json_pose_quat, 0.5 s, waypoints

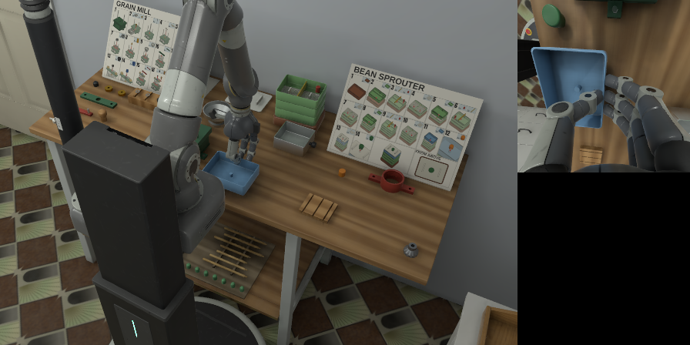R 445 42 67, -6 0 -100, 100 6 -6, 0, tips 0 -12 175, 30 9 177, 0 9 178, -30 9 177. Base. Camera -669 -621 1282, 63 33 -70, 48 -87 2
{"arm": {"position": [0.445, 0.042, 0.067], "rotation": [0.021, -0.687, -0.726, 0.020], "gripper": 0.000, "thumb": [0.000, -0.012, 0.175], "index": [0.030, 0.009, 0.177], "middle": [0.000, 0.009, 0.178], "ring": [-0.030, 0.009, 0.177]}, "base": [0.000, 0.000, 0.000]}

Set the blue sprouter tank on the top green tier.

{"arm": {"position": [0.501, 0.033, 0.145], "rotation": [0.029, -0.869, -0.493, 0.014], "thumb": [0.000, 0.011, 0.164], "index": [0.030, -0.002, 0.172], "middle": [0.000, -0.005, 0.172], "ring": [-0.030, -0.002, 0.172]}}
